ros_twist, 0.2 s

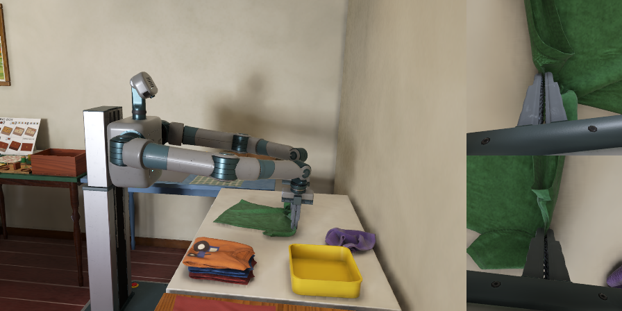R 771 -108 810, -4 14 -99, 100 -1 -4, 3. L 773 95 811, -4 -11 -99, -100 1 4, 4. Base. Camera 686 -1704 1472, -11 97 -22, 99 12 2

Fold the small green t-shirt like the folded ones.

right_twist: {linear: {x: 0.042, y: 0.000, z: -0.016}, angular: {x: 0.01, y: -0.17, z: 0.00}}
right_gripper: {position: 0.026}
left_twist: {linear: {x: 0.022, y: -0.002, z: -0.011}, angular: {x: 0.00, y: -0.17, z: 0.00}}
left_gripper: {position: 0.026}
cmd_vel: {linear: {x: 0.000, y: 0.000}, angular: {z: 0.00}}
